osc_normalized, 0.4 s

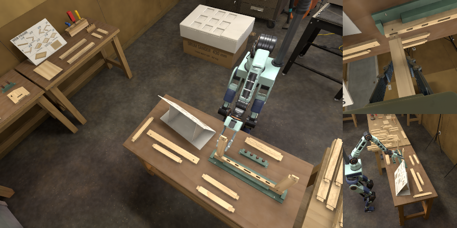R 713 54 194, 82 -3 -57, 4 100 0, 44. Base. Camera 1247 165 1353, -42 -37 -83, -53 84 -11

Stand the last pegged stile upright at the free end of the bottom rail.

[-0.004, -0.004, -0.016, 0.000, 0.000, 0.000, 0.50, 0.000, 0.000, 0.000]
